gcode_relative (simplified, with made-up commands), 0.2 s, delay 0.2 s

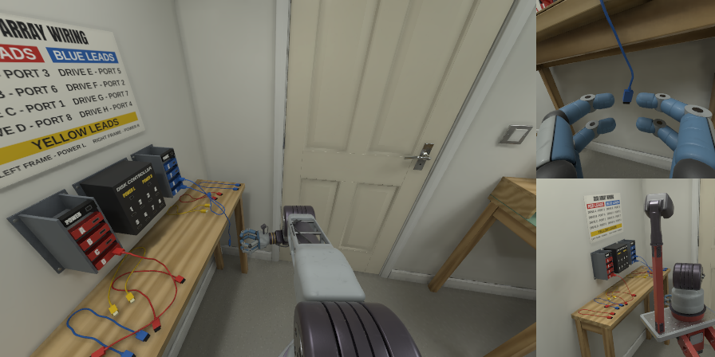R 872 -188 649, 52 86 3, 85 -51 -12, 26, tips 19 -21 130, 18 21 130, -18 22 130, -18 -22 130. Base. Camera 277 132 1414, 65 -56 -51, -65 -76 0

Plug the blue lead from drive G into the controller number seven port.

G91 G1 X8.8 Y13.5 Z6.7 A2.7 B2.1 C1.4 S25.7
